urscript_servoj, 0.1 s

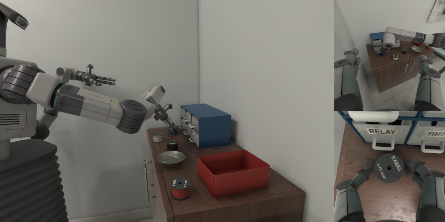R joints 67 40 -50 77 -149 84 -26, 743 -354 30, 43 -35 -83, -63 -78 1, 75, tips 0 -47 146, 12 46 147, -12 46 147. L joints 40 4 -21 132 54 -81 80, 548 -36 318, 35 -90 -27, -93 -36 -1, 126, tips 0 75 145, 12 -74 147, -12 -74 147. Torso joints 195. Camera -167 -975 376, 79 57 -21, 57 -82 -5
servoj([1.1684, 0.7017, -0.8685, 1.3524, -2.6057, 1.4708, -0.4621]) # right
rq_move(103) # right
set_thumb([0.000, -0.047, 0.146]) # right
set_index([0.012, 0.046, 0.147]) # right
set_middle([-0.012, 0.046, 0.147]) # right
servoj([0.6956, 0.0759, -0.3663, 2.3014, 0.9414, -1.4212, 1.3899]) # left
rq_move(0) # left
set_thumb([0.000, 0.075, 0.145]) # left
set_index([0.012, -0.074, 0.147]) # left
set_middle([-0.012, -0.074, 0.147]) # left
set_torso([0.195])

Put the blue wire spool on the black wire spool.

rq_move(147) # right
set_thumb([0.000, -0.036, 0.146]) # right
set_index([0.012, 0.033, 0.147]) # right
set_middle([-0.012, 0.033, 0.147]) # right
